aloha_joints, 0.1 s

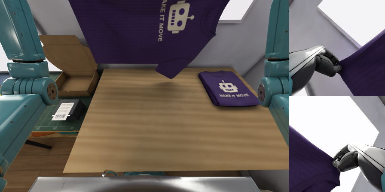R joints 82 32 -21 85 24 -53 18, 733 -317 530, 84 1 -54, 54 1 84, 0, tips 18 46 121, 22 60 126, 4 59 126. L joints 79 20 -8 87 16 -60 8, 728 304 527, 84 0 -54, -54 0 -84, 0, tips 17 -44 121, 21 -59 125, 4 -57 125. Torso joints 249. Base. Head 0 52. Camera 167 0 536, 62 0 -79, 0 -100 0
[1.375, 0.345, -0.136, 1.522, 0.282, -1.039, 0.133, 0.00, 0.017, -0.044, 0.121, 0.021, -0.059, 0.125, 0.004, -0.057, 0.125, 1.439, 0.558, -0.373, 1.479, 0.423, -0.921, 0.321, 0.00, 0.018, 0.046, 0.121, 0.022, 0.060, 0.126, 0.004, 0.059, 0.126, 0.249, 0.000, 0.000, 0.000, 0.000, 0.908]

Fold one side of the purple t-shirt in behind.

[1.411, 0.332, -0.141, 1.472, 0.274, -0.992, 0.124, 0.00, 0.020, -0.073, 0.104, 0.020, -0.032, 0.112, 0.005, -0.045, 0.118, 1.478, 0.540, -0.377, 1.426, 0.422, -0.889, 0.301, 0.00, 0.021, 0.074, 0.104, 0.019, 0.033, 0.112, 0.005, 0.044, 0.118, 0.249, 0.000, 0.000, 0.000, 0.000, 0.908]
